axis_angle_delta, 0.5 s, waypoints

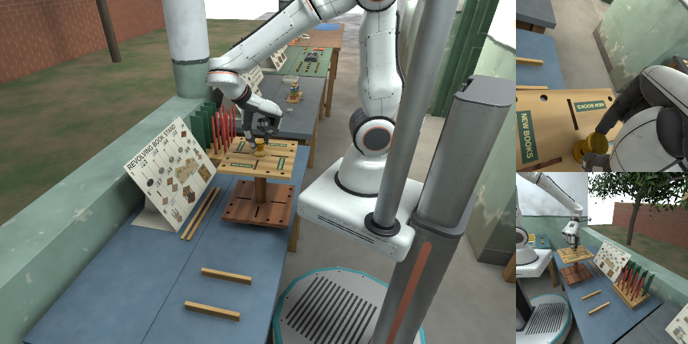R 398 84 312, 0 0 -100, -27 -96 0, 15, tips 23 40 177, 22 91 178, 10 63 89, -14 61 80, -31 60 72. Base. Camera -196 832 816, 53 -65 -55, -78 -62 -1

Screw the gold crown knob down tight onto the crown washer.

position: 0.0 0.0 -0.3; gripper: 0.0; thumb: 0.0 1.4 -0.4; index: 0.2 -1.3 -0.4; middle: 0.0 0.0 0.0; ring: 0.0 0.0 0.0; little: 0.1 0.0 0.0
base: 0.0 0.0 0.0
